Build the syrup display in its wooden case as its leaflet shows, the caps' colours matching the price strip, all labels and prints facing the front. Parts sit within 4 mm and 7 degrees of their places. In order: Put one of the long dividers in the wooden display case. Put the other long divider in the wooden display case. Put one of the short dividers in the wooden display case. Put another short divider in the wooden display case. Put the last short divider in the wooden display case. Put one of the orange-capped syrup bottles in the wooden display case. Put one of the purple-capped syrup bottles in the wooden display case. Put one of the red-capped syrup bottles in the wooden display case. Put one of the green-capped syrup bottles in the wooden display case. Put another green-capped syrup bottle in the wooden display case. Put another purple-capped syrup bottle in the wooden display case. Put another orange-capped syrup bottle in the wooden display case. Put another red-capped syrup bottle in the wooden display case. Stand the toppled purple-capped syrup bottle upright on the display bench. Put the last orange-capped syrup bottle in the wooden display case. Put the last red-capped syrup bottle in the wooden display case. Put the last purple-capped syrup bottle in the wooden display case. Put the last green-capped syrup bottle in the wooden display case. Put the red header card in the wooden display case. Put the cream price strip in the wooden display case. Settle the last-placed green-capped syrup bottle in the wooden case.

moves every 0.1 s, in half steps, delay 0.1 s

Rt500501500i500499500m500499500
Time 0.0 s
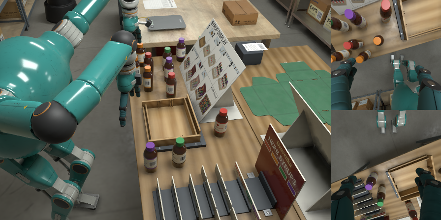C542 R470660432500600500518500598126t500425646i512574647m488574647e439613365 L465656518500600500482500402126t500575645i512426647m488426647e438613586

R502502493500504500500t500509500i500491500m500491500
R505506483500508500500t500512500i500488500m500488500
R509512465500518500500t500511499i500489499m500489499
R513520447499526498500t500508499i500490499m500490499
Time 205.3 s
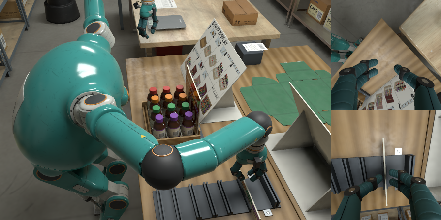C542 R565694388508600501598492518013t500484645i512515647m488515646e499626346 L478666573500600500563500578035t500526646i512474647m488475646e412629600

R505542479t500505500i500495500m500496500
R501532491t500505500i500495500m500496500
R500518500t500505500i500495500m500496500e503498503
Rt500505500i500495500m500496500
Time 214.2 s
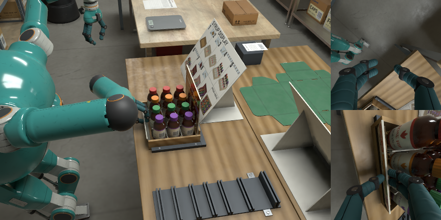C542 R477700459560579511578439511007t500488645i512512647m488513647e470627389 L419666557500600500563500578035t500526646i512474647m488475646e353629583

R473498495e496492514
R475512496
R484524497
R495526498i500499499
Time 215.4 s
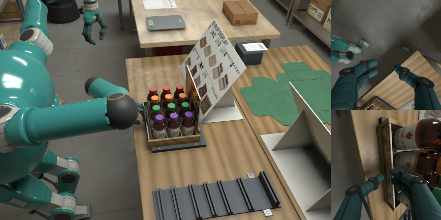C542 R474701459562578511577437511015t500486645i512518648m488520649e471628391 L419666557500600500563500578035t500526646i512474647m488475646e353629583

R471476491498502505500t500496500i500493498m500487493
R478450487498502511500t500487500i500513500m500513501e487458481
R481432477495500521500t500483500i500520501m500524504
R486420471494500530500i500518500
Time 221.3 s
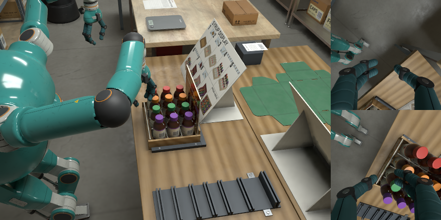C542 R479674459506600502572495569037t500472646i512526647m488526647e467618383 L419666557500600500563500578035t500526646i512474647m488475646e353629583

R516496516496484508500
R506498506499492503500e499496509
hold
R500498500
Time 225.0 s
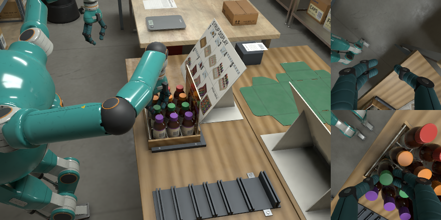C542 R492681454500600500562500579030t500476645i512523646m488523646e469625383 L419666557500600500563500578035t500526646i512474647m488475646e353629583

hold
Ri500501500
Rm500501500
hold
R500490500
R500476500
R490460497501502497500t500495500i500505500m500505500e492474496
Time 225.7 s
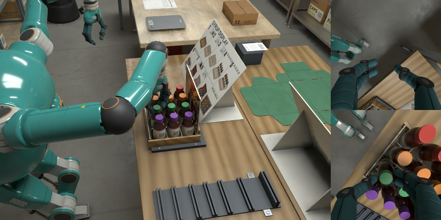C542 R492679454500600500562500579035t500473645i512525646m488525646e469624383 L419666557500600500563500578035t500526646i512474647m488475646e353629583

R476450492501506496500e486464486
R450456484501512491500e482462466
R421474475504520488500
R405484470505524485500
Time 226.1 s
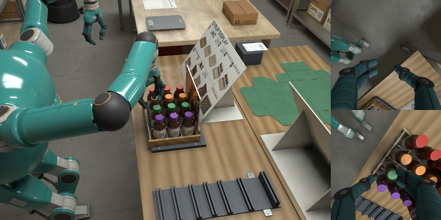C542 R484671452505600501566496575044t500468645i512530646m488530646e467618380 L419666557500600500563500578035t500526646i512474647m488475646e353629583

R402488469505524483500
R416490473505522485500
R440492481506516492500
R467496491503508497500
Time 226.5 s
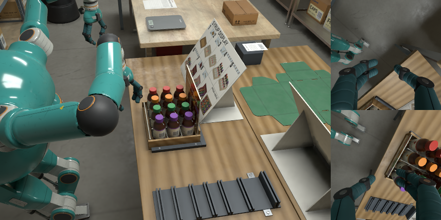C542 R464668445518598504577483561045t500468645i512530646m488530646e461611369 L419666557500600500563500578035t500526646i512474647m488475646e353629583

R488498496
R497500499
hold
hold
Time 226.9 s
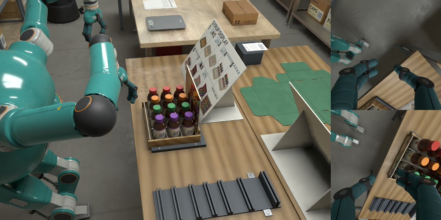C542 R463668445519598504578483560045t500468645i512530646m488530646e461611368 L419666557500600500563500578035t500526646i512474647m488475646e353629583

hold
hold
hold
hold
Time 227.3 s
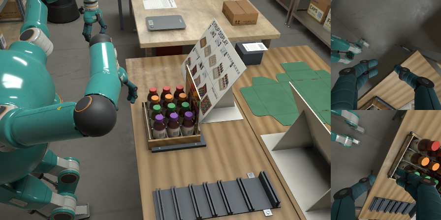C542 R463668445518598504578483560045t500468645i512530646m488530646e461611369 L419666557500600500563500578035t500526646i512474647m488475646e353629583

hold
hold
hold
hold
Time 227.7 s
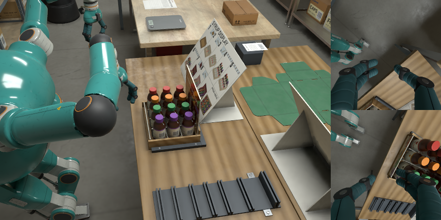C542 R463668445518598504578483560045t500468645i512530646m488530646e461611369 L419666557500600500563500578035t500526646i512474647m488475646e353629583

done
